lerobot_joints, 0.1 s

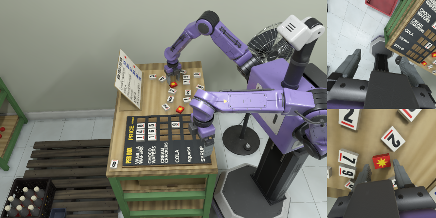R joints 145 33 -43 100 17 -39 -145, 335 -598 57, 0 0 -100, 99 12 0, 54. L joints 159 3 28 78 20 -102 58, 500 100 404, 0 0 -100, 0 -100 0, 94. Torso joints 786. Base. Camera 801 624 1262, -20 -63 -75, -93 35 -5
{"right_j1.pos": 144.7, "right_j2.pos": 33.2, "right_j3.pos": -43.2, "right_j4.pos": 99.8, "right_j5.pos": 16.9, "right_j6.pos": -39.0, "right_j7.pos": -145.1, "right_grip.pos": 57, "left_j1.pos": 159.3, "left_j2.pos": 2.6, "left_j3.pos": 27.9, "left_j4.pos": 77.9, "left_j5.pos": 20.1, "left_j6.pos": -102.3, "left_j7.pos": 58.5, "left_grip.pos": 100, "t1.pos": 786.2, "forward.pos": 0.0, "left.pos": 0.0, "turn_left.pos": 0.0}

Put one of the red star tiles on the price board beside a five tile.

{"right_j1.pos": 143.6, "right_j2.pos": 34.0, "right_j3.pos": -42.4, "right_j4.pos": 99.3, "right_j5.pos": 16.7, "right_j6.pos": -38.1, "right_j7.pos": -145.3, "right_grip.pos": 57, "left_j1.pos": 159.2, "left_j2.pos": 2.6, "left_j3.pos": 27.8, "left_j4.pos": 77.8, "left_j5.pos": 20.1, "left_j6.pos": -102.3, "left_j7.pos": 58.4, "left_grip.pos": 100, "t1.pos": 786.1, "forward.pos": 0.0, "left.pos": 0.0, "turn_left.pos": 0.0}
